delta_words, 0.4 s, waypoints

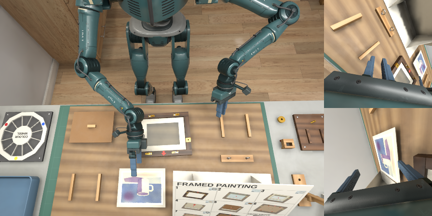R -145 819 54, 0 47 -88, 0 88 47, 110. L 215 819 276, -1 79 -61, -73 -43 -54, 20. Base. Camera 923, -5 94 35, 100 5 0

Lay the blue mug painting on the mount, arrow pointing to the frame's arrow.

R right 2 down 5 near 3 tipaway 0 B500500500
